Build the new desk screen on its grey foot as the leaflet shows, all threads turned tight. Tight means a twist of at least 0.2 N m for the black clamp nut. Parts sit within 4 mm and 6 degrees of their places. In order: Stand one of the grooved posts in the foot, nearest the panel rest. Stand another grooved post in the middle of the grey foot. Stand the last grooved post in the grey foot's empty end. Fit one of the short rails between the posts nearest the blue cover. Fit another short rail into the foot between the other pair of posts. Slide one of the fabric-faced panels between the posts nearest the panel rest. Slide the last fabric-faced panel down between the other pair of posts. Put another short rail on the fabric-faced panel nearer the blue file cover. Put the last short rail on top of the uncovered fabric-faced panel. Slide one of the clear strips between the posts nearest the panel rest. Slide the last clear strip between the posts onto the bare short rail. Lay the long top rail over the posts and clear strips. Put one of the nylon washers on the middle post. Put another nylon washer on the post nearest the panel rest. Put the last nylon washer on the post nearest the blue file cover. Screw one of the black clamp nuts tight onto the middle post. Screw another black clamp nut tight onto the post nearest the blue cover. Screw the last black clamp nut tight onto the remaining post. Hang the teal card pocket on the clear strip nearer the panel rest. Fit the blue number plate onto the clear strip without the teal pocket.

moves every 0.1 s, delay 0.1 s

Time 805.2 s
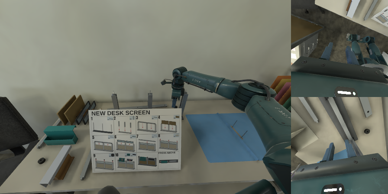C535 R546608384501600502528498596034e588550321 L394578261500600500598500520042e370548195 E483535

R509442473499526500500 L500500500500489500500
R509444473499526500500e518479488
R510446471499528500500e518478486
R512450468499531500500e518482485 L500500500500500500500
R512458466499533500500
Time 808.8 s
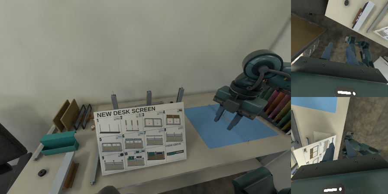C535 R571577317501600501556500417034e628543272 L394577261499600500593500537042e370548194 E483535

B504537469
B503535470
B503533472
B503530474
B503527477
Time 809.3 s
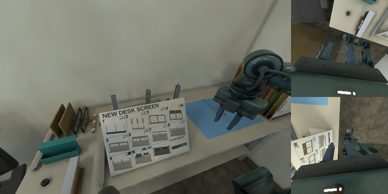C535 R571577317501600501556500417034e629544272 L394578261500600500593500537042e370548195 E483535

B502523480
B501518485
B501513489
B501507493
hold
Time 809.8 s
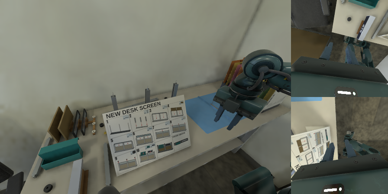C535 R571577317501600501556500417034e629543272 L394578261500600500593500537042e370548195 E483535

hold
hold
hold
hold
E504500
E521502
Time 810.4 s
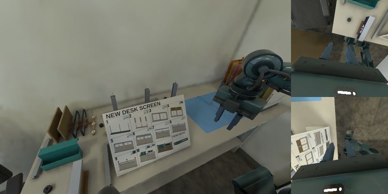C535 R571577317501600501556500417034e629543272 L394578261500600500593500537042e370548194 E483535

E550506
E585510
E616514
E636516
E643517
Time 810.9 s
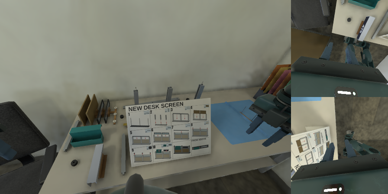C538 R597576287502600501523500403034e635543225 L412577297500600501600500502042e366547242 E503537

E635516
E613513
E581510
hold
hold
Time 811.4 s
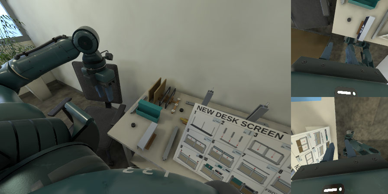C542 R613575225502600500466500406034e610541152 L464575335500600501585500447042e396546315 E537541

hold
hold
hold
hold
hold
L505502508500500500496
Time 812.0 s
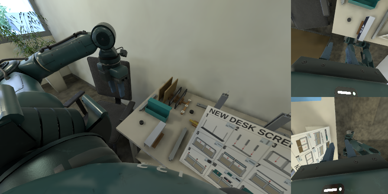C542 R612575217502600499459500409034e604541144 L471575338500600501581500441042e402546322 E541542

L511504518
L519507531
L525510541
L530515548
L532520552
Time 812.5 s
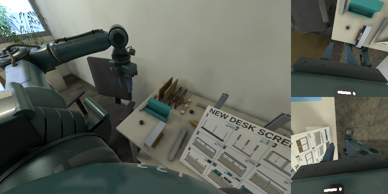C542 R612575217502600499459500409034e605541144 L480579352500600500581500441038e408538328 E541542

L532525552
L532530551
L530535548
L529540545
L527544543
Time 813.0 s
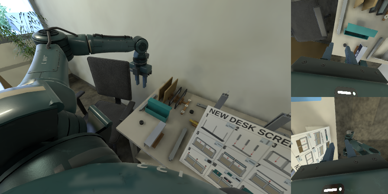C542 R612575217502600499459500409034e604541144 L496594377500600500581500441038e428529341 E541542

L526547541
L522551536e547518513
L519555530
L512554520
L507553510
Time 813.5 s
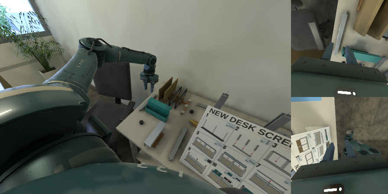C542 R612575217502600499459500409034e604541144 L508619395500600500580500441038e452536349 E541542

L502541504
L501527501
L500513500
L500504500500501500500
hold
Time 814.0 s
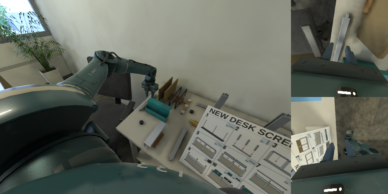C542 R612575217502600499459500409034e604541144 L509635397500600500580500441038e460547349 E541542

hold
hold
L500507500
L501513500e506504499
L501516499
L501514500501499499500
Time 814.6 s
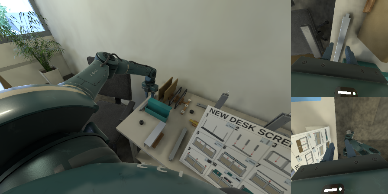C542 R612575217502600499459500409034e605541145 L509638397500600500580500440038e462548349 E541542

L500514500
L499512500500500500500
L500507500
hold
hold
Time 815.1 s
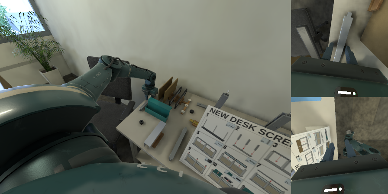C542 R612574217502600499459500409034e605541145 L509643397501600500580499440038e463552349 E541542

L500500500500500500472
hold
hold
hold
hold
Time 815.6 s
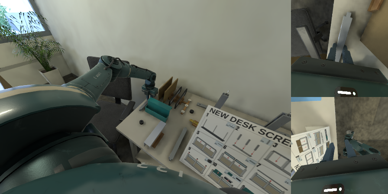C542 R612574217502600499459500409034e605541145 L509643397501600500580499440020e464552349 E541542

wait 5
L501500500
hold
hold
hold
L500492499
L500481498500501500500
L499466496501504500500
L498454494501506499500e478470502
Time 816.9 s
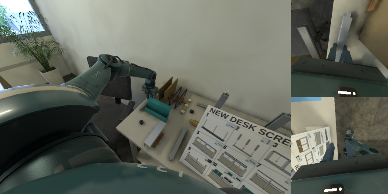C542 R612574217502600499459500409034e605541144 L509640396501600500580500440019e462550349 E541542

L497445492500508499500e475467499
L497441490500509500500e476468497
L497439489500510500500e476471495
L497438489500510500500e478475494
L497437490500510499500e480476493
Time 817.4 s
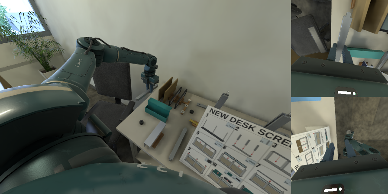C542 R612575217502600499459500409034e604541144 L508613392502600502570500429019e450534348 E541542

L497439490500509500500e483478492
L498443490500508500500e489481494
L498452491500508500500e492486495
L499463494500506500500e494488495
L499476496500504500500
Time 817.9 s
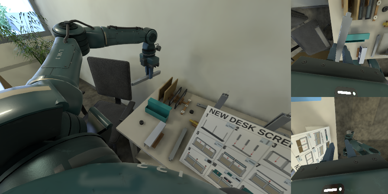C542 R612575217502600499459500409034e604541144 L506583387503600502558500419019e442524345 E541542

L500488498
hold
hold
hold
B500500498
B500500490
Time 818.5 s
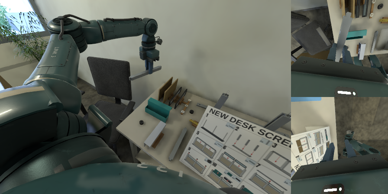C542 R612575217502600499459500409034e604541144 L506577386503600502555500417019e441522344 E541542

B500500479
B500500468
B500499458
B501499448
B501500439
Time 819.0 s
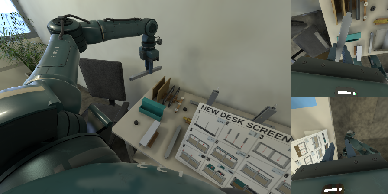C542 R612575217502600499459500409034e605541144 L506577386503600502555500417019e441522344 E541542

B501500431
B500500425
B500499421
B500500418
B501500418
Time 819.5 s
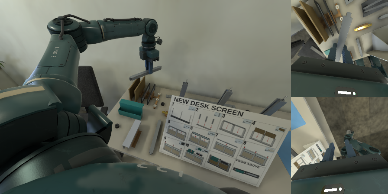C542 R612575217502600499459500409034e604541144 L506577386503600502555500417019e441522344 E541542

B501500418
B501499419
B501499421
B501500428
B500500434
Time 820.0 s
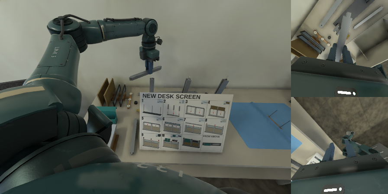C542 R612575217502600500459500409034e602541142 L506577386503600502555500417019e444522346 E541542

L499500501500500499500 B500500440
B500500450
B501500459
B500500470
B500500481
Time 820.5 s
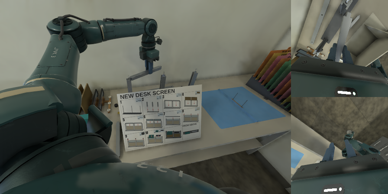C542 R612575217502600500459500409034e604541144 L506577386503600502555500417019e441522344 E541542

B500500492
hold
hold
hold
hold
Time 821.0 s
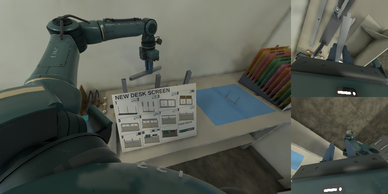C542 R612575217502600499459500409034e604541144 L506577386504600502555500417019e441522344 E541542

L498502505500504500500
L495506511500508499500
L491510519501513499500
L487513524501518499500
L487514525501519499500
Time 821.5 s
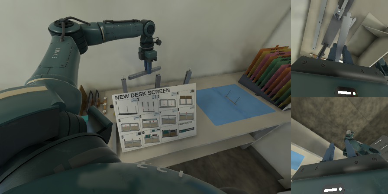C542 R612575217502600499459500409034e604541144 L504579390505600502546500411019e441524345 E541542

L489514522501516498500
L493514515501511499500
L496513507501505500500
L499508502501502500500
hold
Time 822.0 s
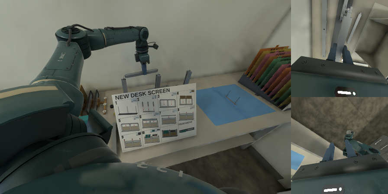C542 R612575217502600499459500409034e604541144 L500586400507600502523500403019e442528346 E541542

hold
hold
L500501500
L501503501
L501505501
L501505501
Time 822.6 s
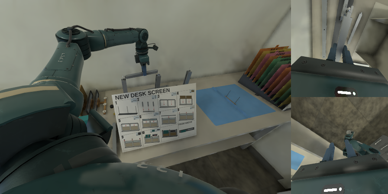C542 R612575217502600499459500409034e604541144 L500588400508600502523500403019e442529346 E541542

L500505500
L500505500
L499505499
L497504499
L497505499499500501500
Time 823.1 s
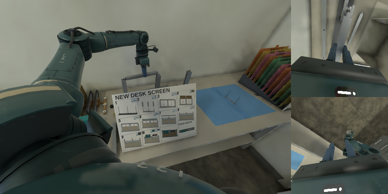C542 R612575217502600499459500409034e604541144 L500590400508600502523500403019e442530346 E541542

L498505500499500502500
L500505500499500502500
L500505500500500502500e505497501
L500504500500500502500
hold
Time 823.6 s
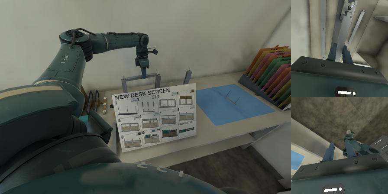C542 R612575217502600499459500409034e604541144 L499593400505600501523500403019e443530347 E541542

hold
hold
L501507500499500502500
L501515500499500503500
L501524500
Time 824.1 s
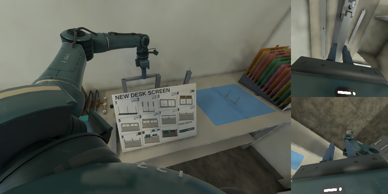C542 R612575217502600499459500409034e605541145 L499594400503600501523500403019e445530347 E541542

L500530500500500501500
L500536500
L501538500
L501540500e508513502
L500539500
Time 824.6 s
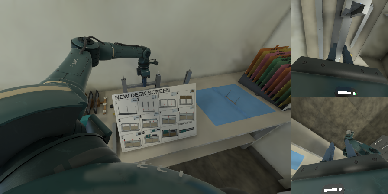C542 R612575217502600499459500409034e604541144 L499613400501600500523500403019e449538348 E541542

L500540500
L500540500
L500539500
L500535500
L500526500
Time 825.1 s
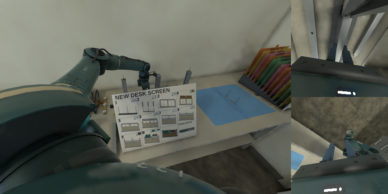C542 R612575217502600499459500409034e604541144 L499631400501600500523499403019e453546349 E541542

L500517500
L500511500
L500508500
L500505500
hold
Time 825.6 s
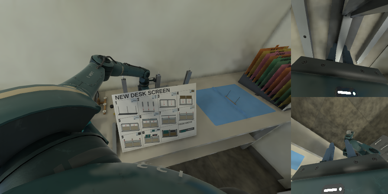C542 R612575217502600499459500409034e604541144 L499641400501600500523500403019e456551349 E541542

hold
hold
L500500500500500500515
hold
hold
hold
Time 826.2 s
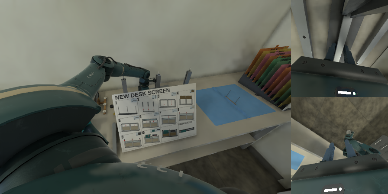C542 R612575217502600499459500409034e604541144 L499641400501600500523500403034e456552349 E541542

hold
hold
L500490500500500500495e498491501
L500479500
L500463500
L499451500
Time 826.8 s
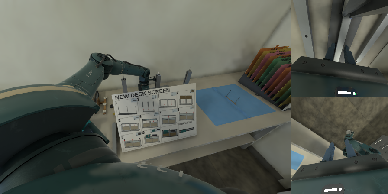C542 R612575217502600499459500409034e604541144 L500637400501600500523500403029e455548349 E541542

L497441500500499500500e482471498
L493437499500498500500e480469496
L486436498499495500500
L479438498499492500500
L470443497500489500500
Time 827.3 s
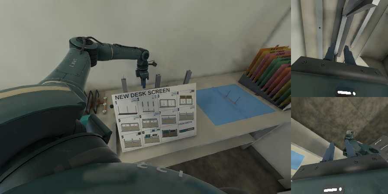C542 R612575217502600499459500409034e604541144 L496607400501600500526500404029e444534347 E541542

L462448495500486500500
L454454494499483500500e463490484
L449460494499481501500
L444467493500480501500
L440474492500479500500
